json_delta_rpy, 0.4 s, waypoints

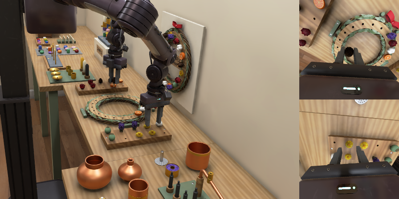R 390 -292 87, 0 0 -100, -98 -18 0, 42. L 340 93 123, 0 0 -100, 56 -83 -1, 26. Base. Camera -73 -1307 664, 37 84 -40, 93 -37 7

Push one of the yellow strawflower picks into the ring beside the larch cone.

{"right": {"position": {"x": 0.1, "y": -0.5, "z": -0.2}}, "left": {"position": {"x": 16.2, "y": -162.0, "z": 0.0}, "rotation": {"roll": -0.3, "pitch": -0.4, "yaw": 2.7}, "grip": 0.00}, "base": {"forward": -0.1, "left": 0.1, "turn_left": 0.0}}
